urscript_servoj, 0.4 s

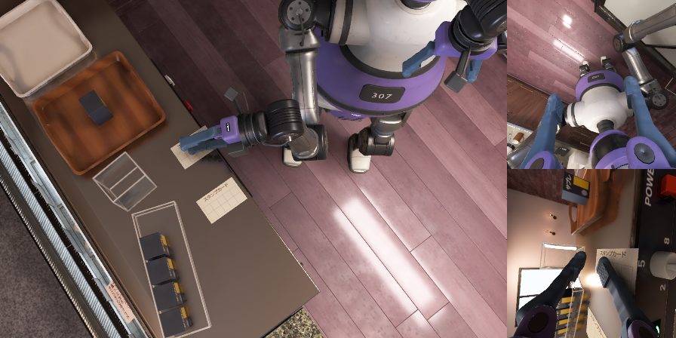R joints 59 -12 11 116 99 93 93, 442 -467 27, 23 -92 -33, -7 32 -94, 19. L joints 159 0 -106 57 -22 115 -117, 308 -7 191, 0 0 -100, 0 -100 0, 100. Torso joints 302. Camera 718 -308 953, -25 -2 -97, -9 100 0
servoj([1.0253, -0.2117, 0.1934, 2.0266, 1.7289, 1.6224, 1.6296]) # right
rq_move(205) # right
servoj([2.7732, 0.0020, -1.8468, 1.0019, -0.3925, 2.0052, -2.0388]) # left
rq_move(0) # left
set_torso([0.302])

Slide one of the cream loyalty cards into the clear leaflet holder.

servoj([1.0293, -0.2250, 0.1142, 2.0443, 1.6199, 1.6816, 1.6246]) # right
rq_move(204) # right
servoj([2.7740, 0.0039, -1.8466, 1.0030, -0.3925, 2.0054, -2.0389]) # left
